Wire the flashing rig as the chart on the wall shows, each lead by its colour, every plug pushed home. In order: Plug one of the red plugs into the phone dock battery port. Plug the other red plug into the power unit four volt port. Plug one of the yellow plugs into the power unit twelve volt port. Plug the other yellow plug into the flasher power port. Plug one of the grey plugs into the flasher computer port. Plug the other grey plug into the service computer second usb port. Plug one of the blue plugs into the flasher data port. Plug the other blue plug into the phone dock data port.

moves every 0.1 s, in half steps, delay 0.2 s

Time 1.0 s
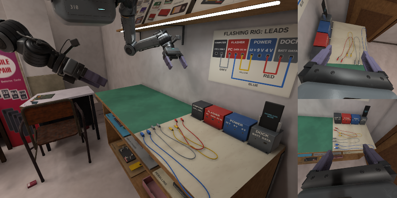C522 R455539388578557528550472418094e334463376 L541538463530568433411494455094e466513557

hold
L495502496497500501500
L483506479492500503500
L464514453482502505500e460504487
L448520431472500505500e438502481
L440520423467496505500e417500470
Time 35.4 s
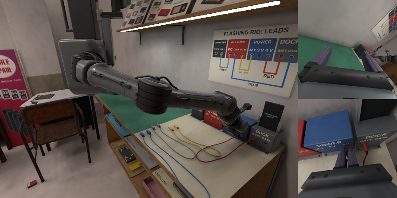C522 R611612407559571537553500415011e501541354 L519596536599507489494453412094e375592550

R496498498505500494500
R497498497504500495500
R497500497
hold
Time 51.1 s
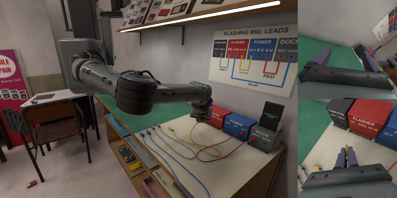C522 R570603428529572563591500458011e491534341 L519596536599507489494453412094e375591549

R551498474500536500500e505494504
R551498474500536500500e509496509
R553498475498536499500
R548512480498534499500
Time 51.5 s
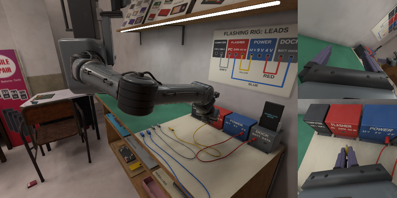C522 R581603423545572552575501434011e492534343 L519596537599507489494453412094e375591549

R543524486501532498500
R530532496500522500500
R521532503498510499500
R515526507500504500500
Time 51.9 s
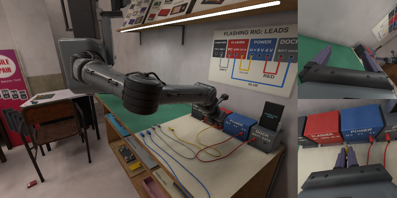C522 R592606419557572540557501418011e496537347 L519596536599507489494453412094e375591549

R512516508
R510506507
R506502505
R505500504
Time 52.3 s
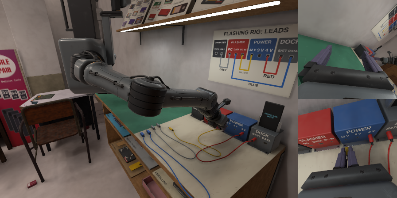C522 R595611421558572538554501416011e498539350 L519596536599507489494453412094e375591549

R503500503498500499500
R504500502
R504500502
hold
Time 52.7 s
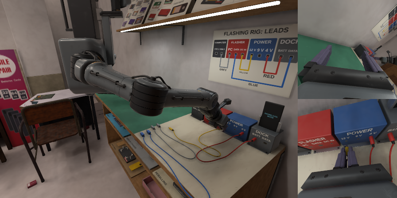C522 R596611421558572537554500416011e499539351 L519596536599507489494453412094e375591549

hold
hold
R505500502500502500500
R510500507
R514500508
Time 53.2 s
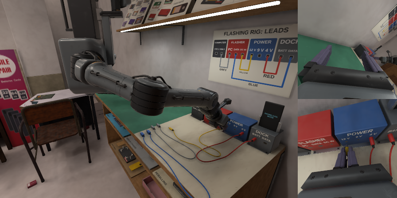C522 R596611422558572537554500416011e499539352 L519596536599507489494453412094e375591549

R516500509
R514498508503500499500
R514494508
R517492510
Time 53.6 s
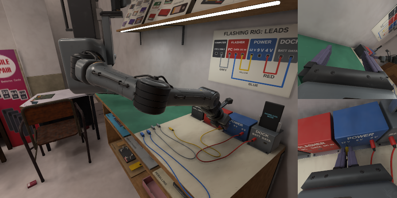C522 R599611423558573537554500416011e501540354 L519596536599507489494453412094e375591549

R522490514
R524488515
R528488517
hold
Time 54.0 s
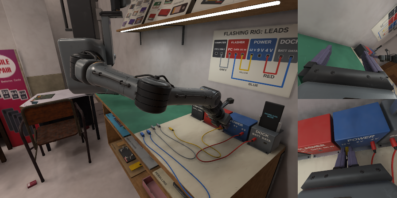C522 R600611424557573537554501416011e503540356 L519597536599507489494452412094e375591549

hold
R523486512
R521488512
R514490508
R507494503
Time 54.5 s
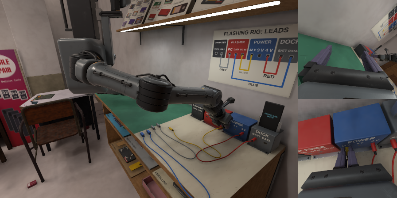C522 R601611424556574537554501416011e503539357 L519597536599507489494452412094e375591549

R502498501
R498500499502500496500
R496500498
R495502498
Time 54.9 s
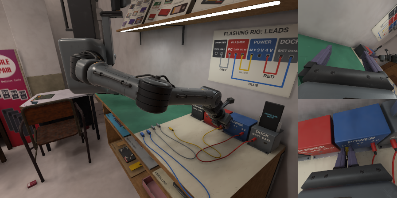C522 R601611424558572537553500415011e502540355 L519596537599507489494453412094e375591549

hold
hold
R498500499
R500500500499500502510
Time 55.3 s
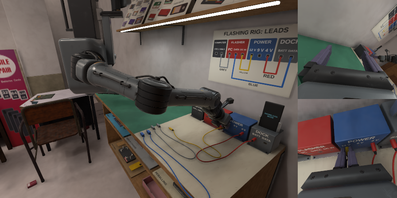C522 R601611424559572537553500415011e502540355 L520596537599507489494453412094e375591549

hold
hold
hold
hold
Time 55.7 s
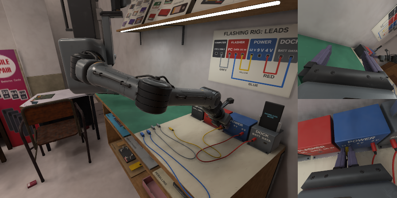C522 R601611424558572537553500415021e502540355 L519596536599507489494453412094e375591549

hold
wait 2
R495490496
R488480492500498500500
R481468489500488500500
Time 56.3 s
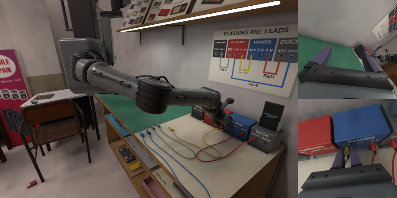C522 R600611424558572537553500415021e502540355 L519596537599507489494453412094e375591549

R474460489500478500500
R471462491500470500500
R467472496500466500500
R461482500500464500500
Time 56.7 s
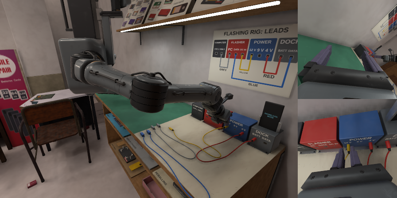C522 R594602422551572547568500427021e498536349 L519596536599507489494453412094e375591550

R454492506500464500500
R449500506500464500500
R445504506500464500500
R444506508500464500500
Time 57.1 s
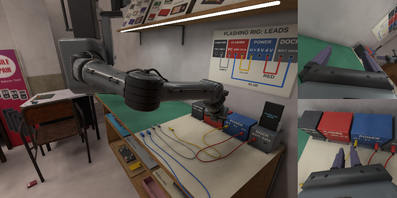C522 R583601423537572559585499448021e495533345 L519596536599507489494453412094e375591550

R444506508499464502500e496488494
R445506506499464502500e497484497
R445504506500464500500
R445504506500464500500
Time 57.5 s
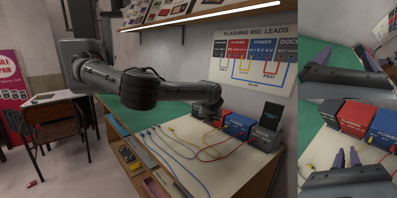C522 R572602424521572566595500470021e493531343 L519596537599507489494453412094e375591550

R443506505499462502500
R445504506500462500500
R445506506500464500500
R443506505499464502500
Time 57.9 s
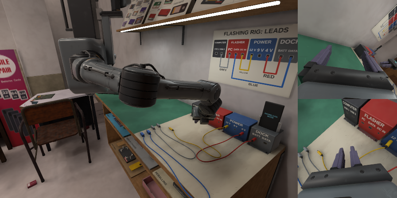C522 R560603425502573569600499498021e493529343 L519596536599507489494453412094e375591549

R444506503499464502497
R446504504500464500500
R444506503500464500500
R446508502499464502500
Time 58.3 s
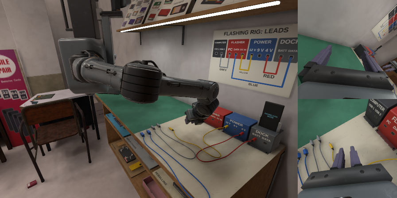C522 R547604426483573567597499525021e495527345 L519596536599507489494453412094e375591549

R451510502499464502500
R462516501500470500500
R476520500500478500500
R487520499500484500500
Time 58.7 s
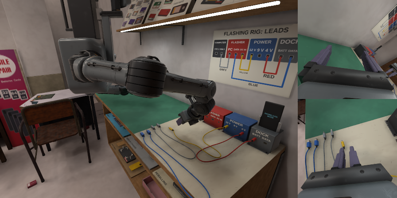C522 R537607427467573560587499549018e498525348 L520596537599507489494453412094e375591549

R494516499500488500500
R498512499
R498508499499496502500
R498506499
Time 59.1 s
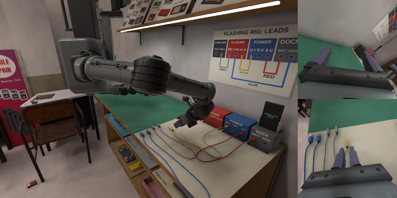C522 R535610427461573557582499557018e501525352 L520596537599507489494453412094e375591549

R500504500498498499500
R500504500
hold
hold
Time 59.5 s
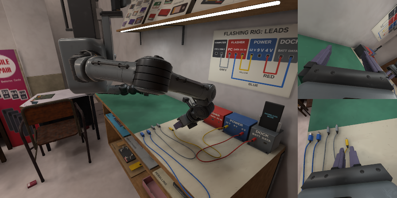C522 R535611427460573555581500558018e502525353 L519596537599507489494453412094e375591549

hold
R495504506
R489508515
R479516528502498501500
R473522536
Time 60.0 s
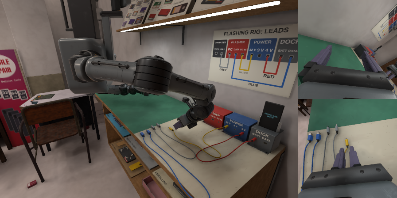C522 R534612428460573555581500558018e502526353 L520596536599507489494453412094e375591549

R476528533
R484530521
R491524509
R498514504
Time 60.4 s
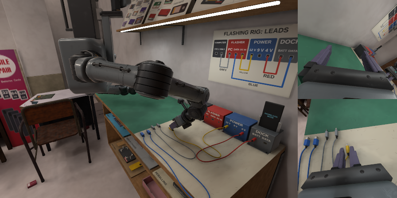C522 R529617434459573556581500559018e503530354 L519596537599507489494453412094e375591549

R500506500
R500502500
hold
R500502500500500500482
hold
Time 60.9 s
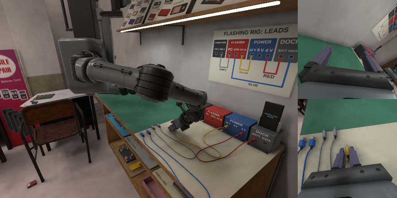C522 R528620435459572556581500559018e503531355 L519596536599507489494453412094e375591549

hold
hold
hold
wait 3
R500492500
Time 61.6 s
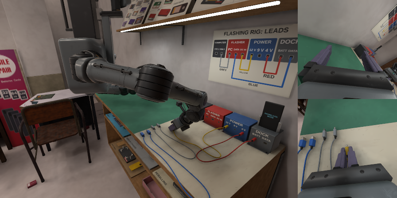C522 R528620435459572556581500559011e503531355 L519596536599507489494453412094e375591549

R500478500500504500500
R504458502500512500500
R504446502500522500500
R511448500500528500500
R520460500502534501500
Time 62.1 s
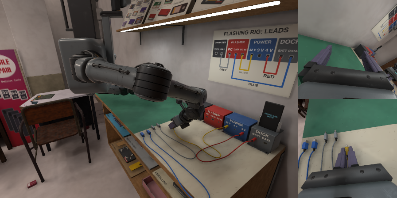C522 R529613435463573558584500554011e499529349 L520596537599507489494453412094e375591549

R532472501502536501500
R540484498500536500500
R545492498500536500500
R549494498500536500500e488500488
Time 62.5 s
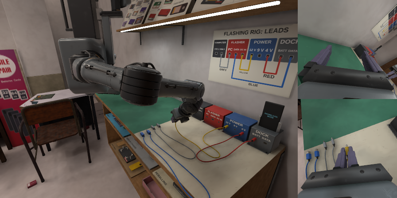C522 R534605435479572566595500530011e492530342 L519596536599507489494453412094e375591549

R550496496500536500500
R550496496501536498500
R550498496501536498500
R550498496500536500500
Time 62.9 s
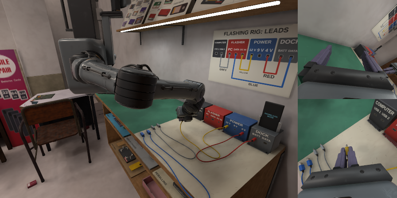C522 R545604435498572569600500503011e490530340 L520596536599507489494453412094e375591549

R551498494500536500500
R551496494501536498500
R549498493500536500500
R549498493500536500500
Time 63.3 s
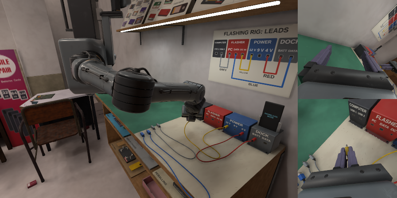C522 R556604434517572567597500476011e489532339 L519596537599507489494453412094e375591549

R551496494500536500500
R549498493500536500500
R549498493500536500500
R549496493500536500500
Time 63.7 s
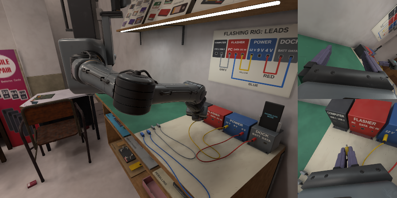C522 R567603432534572560587501450011e490534341 L519596536599507489494453412094e375591549

R550498492500536500500
R547502493498536499500
R544514495498532499500
R540528498500528500500e525510528
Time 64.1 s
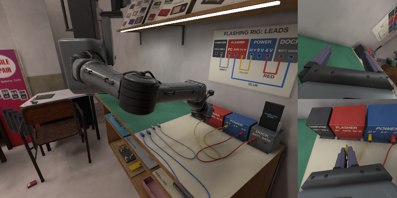C522 R578603430549572549569501428011e494535344 L519596536599507489494453412094e375591549

R530534502501520498500
R519530506501510498500
R512522508500504500500
R510512507
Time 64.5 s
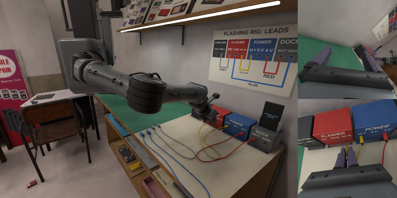C522 R586609430558572539555501417011e498538350 L520596537599507489494453412094e375591549

R508506506
R506502505
R505500502
R505500502
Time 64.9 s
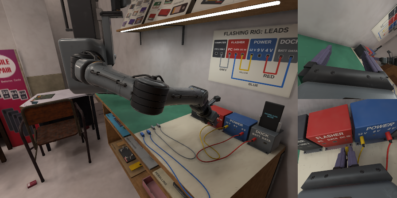C522 R588611432558572538554501416011e500539352 L519596536599507489494453412094e375591549

hold
hold
R502500501
hold
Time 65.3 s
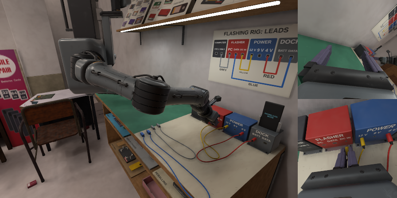C522 R589611432558572538554501416011e500539352 L519596537599507489494453412094e375591549

hold
hold
R505498504498502499500
R510498507
R513500510
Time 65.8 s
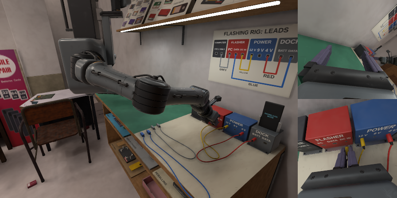C522 R589611432558572538554501416011e501539353 L519596536599507489494453412094e375591549

R514500508
R514498508
R516494509
R517492512
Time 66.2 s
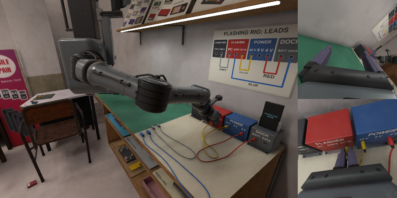C522 R592611434558572537554500416011e502539356 L519596536599507489494453412094e375591549

R520490513501502498500
R524490515
R528488517
R524488515
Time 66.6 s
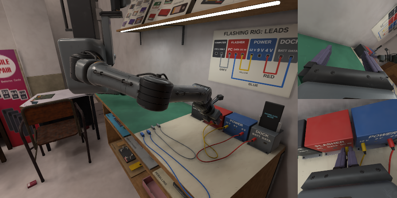C522 R593611435557574536553500415011e504539358 L519597536599507489494452412094e375591549

hold
hold
R520488513
R514492508
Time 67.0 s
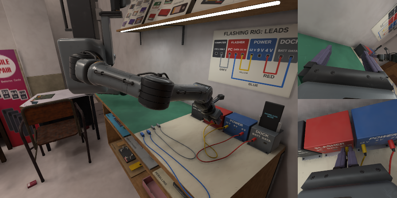C522 R594611435557574535553500415011e505539359 L519597536599507489494452412094e375591549

R506496505
R501498503
R498500499
R496500498
